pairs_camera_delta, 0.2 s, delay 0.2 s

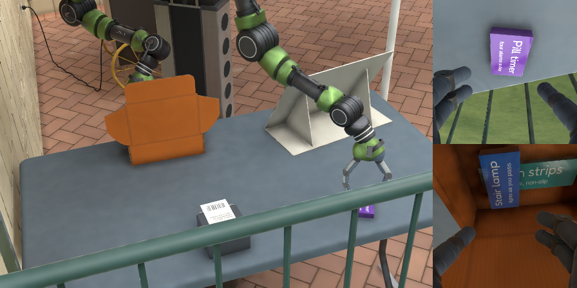R -234 -92 1929, 15 98 16, 97 -17 16, 69, tips 0 -43 145, 12 43 147, -12 42 146. L 428 131 1648, -5 99 16, 98 8 -19, 75, tips 0 46 145, 12 -46 147, -12 -45 147. Base. Camera 1876, -5 -82 -57

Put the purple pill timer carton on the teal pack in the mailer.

R: position x=+0 y=+0 z=+0 rotation rx=+0.0 ry=+0.0 rz=+0.0 grip=+1 thumb thumb_x=+0 thumb_y=-1 thumb_z=+0 index index_x=+0 index_y=+0 index_z=+0 middle middle_x=+0 middle_y=+0 middle_z=+0 | L: position x=+4 y=+41 z=+27 rotation rx=-0.6 ry=-0.6 rz=-0.9 grip=-9 thumb thumb_x=+0 thumb_y=-6 thumb_z=+0 index index_x=+0 index_y=+4 index_z=+0 middle middle_x=+0 middle_y=+5 middle_z=+0 | base forward=+0 left=+0 turn_left=+0.0
